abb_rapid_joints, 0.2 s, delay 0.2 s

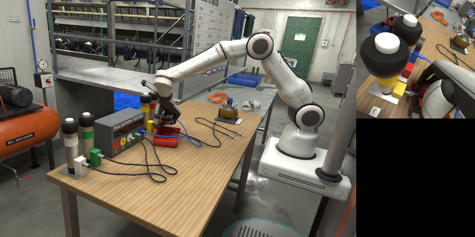R joints -19 37 84 -51 75 111, 708 122 48, 20 20 -96, -7 -97 -22, 0, tips 24 52 154, 27 80 157, 9 64 89, -14 61 79, -31 59 72. Torso joints 503. Base. Camera 130 1108 531, 40 -85 -35, -89 -45 8
MoveAbsJ [-19.1,37.2,83.8,-50.7,75.5,111.1], vmax, fine, tool0;
g_MoveTo 0.0;
Set_thumb [24.2,51.9,154.5];
Set_index [27.5,79.7,156.5];
Set_middle [9.0,64.2,88.8];
Set_ring [-14.3,61.3,79.3];
Set_little [-31.2,59.4,71.8];
Set_torso [502.7];
Set_base [0.0,0.0,0.0];

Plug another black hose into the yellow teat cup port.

MoveAbsJ [-19.1,37.4,83.4,-50.7,75.5,111.0], vmax, fine, tool0;
Set_thumb [26.4,63.5,149.6];
Set_index [28.9,66.6,149.1];
Set_middle [9.0,64.2,88.0];
Set_ring [-14.5,61.5,79.2];
Set_little [-30.6,59.3,71.9];
